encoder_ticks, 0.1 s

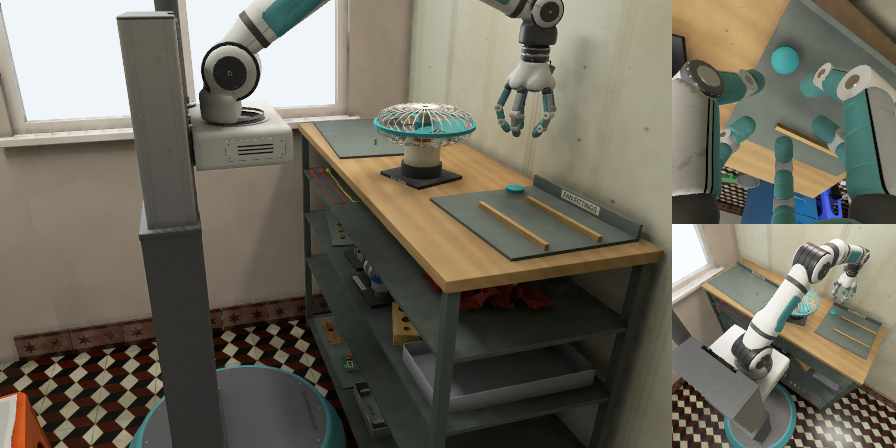R joints 11 43 70 1 68 100, 706 -118 1069, -1 2 -100, -37 -93 -1, 56, tips 0 -39 147, 33 -11 147, 21 28 147, -21 28 147, -33 -11 147. Torso joints 742. Base. Camera -49 -1188 1359, 25 88 -40, 96 -27 0
2170,2536,2841,2059,2821,3189,56,0,-39,147,33,-11,147,21,28,147,-21,28,147,-33,-11,147,742,0,0,2048

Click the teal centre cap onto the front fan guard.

2167,2569,2867,2050,2760,3179,49,0,-35,146,28,-10,146,18,24,146,-18,24,146,-28,-9,146,742,0,0,2048
